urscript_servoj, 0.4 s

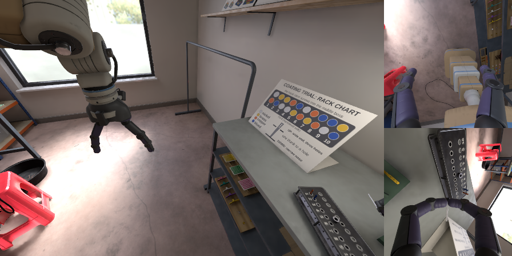R joints 48 100 -57 84 -71 48 12, 271 -524 918, 26 60 -76, 27 71 65, 0, tips 0 -9 129, 0 7 130. L joints 140 13 -122 92 -71 46 -107, 400 177 1058, 0 0 -100, 0 -100 0, 126, tips 0 75 146, 0 -74 147. Torso joints 450. Base. Head -2 36. Camera 112 -6 1335, 81 -2 -59, -3 -100 0
servoj([0.8437, 1.7531, -0.9951, 1.4576, -1.2433, 0.8411, 0.2130]) # right
rq_move(255) # right
set_thumb([0.000, -0.009, 0.129]) # right
set_index([0.000, 0.007, 0.130]) # right
servoj([2.4467, 0.2352, -2.1218, 1.6095, -1.2357, 0.7985, -1.8622]) # left
rq_move(0) # left
set_thumb([0.000, 0.075, 0.146]) # left
set_index([0.000, -0.074, 0.147]) # left
set_torso([0.450])
set_base([0.000, 0.000, 0.0000])
set_head([-0.0320, 0.6309])

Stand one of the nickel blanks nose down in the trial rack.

servoj([0.9769, 1.6381, -1.1474, 1.3939, -1.0746, 1.0365, 1.1072]) # right
set_thumb([0.000, -0.005, 0.127]) # right
set_index([0.000, 0.000, 0.126]) # right
set_base([0.000, 0.000, 0.0001])
